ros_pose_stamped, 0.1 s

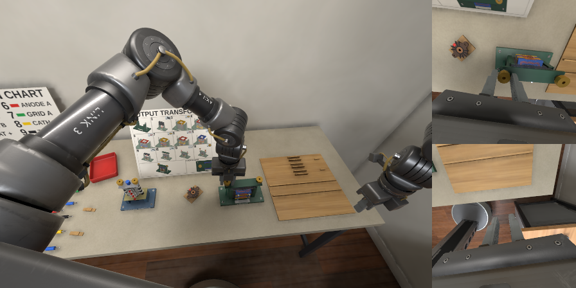R 451 -369 191, 0 0 -100, 41 -91 0, 22. L 496 49 119, 0 0 -100, 17 -99 0, 29. Base. Camera 127 16 739, 65 13 -74, 20 -98 0
right_pose: {position: {x: 0.4506, y: -0.3694, z: 0.1914}, orientation: {x: -0.977, y: -0.212, z: 0.001, w: 0.000}}
right_gripper: {position: 0.0220}
left_pose: {position: {x: 0.4955, y: 0.0490, z: 0.1194}, orientation: {x: 0.996, y: 0.085, z: -0.002, w: 0.000}}
left_gripper: {position: 0.0287}
base: {forward: 0.0000, left: 0.0000, turn_left: 0.000}

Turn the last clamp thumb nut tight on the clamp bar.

right_pose: {position: {x: 0.4507, y: -0.3695, z: 0.1913}, orientation: {x: -0.977, y: -0.212, z: 0.001, w: 0.000}}
left_pose: {position: {x: 0.4957, y: 0.0488, z: 0.1194}, orientation: {x: 0.996, y: 0.086, z: -0.002, w: 0.000}}
left_gripper: {position: 0.0398}
